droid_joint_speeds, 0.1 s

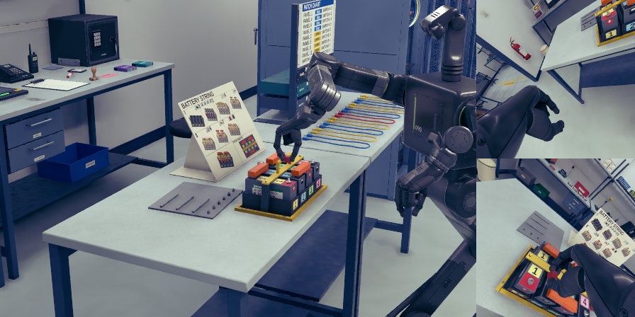R joints 109 6 -101 78 75 -101 114, 540 -23 173, -1 0 -100, 70 -72 0, 12, tips 15 34 125, 24 61 125, 7 61 126, -10 43 56, -22 42 51. L joints 73 97 -66 130 78 -58 28, 366 372 128, 0 0 -100, -99 17 0, 6, tips 16 -32 124, 16 -62 126, 6 -43 74, -10 -40 66, -22 -39 59. Torso joints 299. Base. Camera 1294 1725 792, -31 -90 -31, -95 32 0

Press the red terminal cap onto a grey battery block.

[-0.20, -0.17, -0.05, -0.20, -0.13, 0.10, 0.04, 1.00, 0.000, 0.000, 0.000, 0.000, 0.000, 0.000, 0.000, 0.000, 0.000, 0.000, 0.000, 0.000, 0.000, 0.000, 0.000, 0.00, -0.01, 0.01, 0.01, -0.01, -0.01, 0.02, 0.94, 0.000, 0.000, 0.000, 0.000, 0.000, 0.000, 0.000, 0.000, 0.000, 0.000, 0.000, 0.000, 0.000, 0.000, 0.000, 0.000, 0.000, 0.000, 0.00]
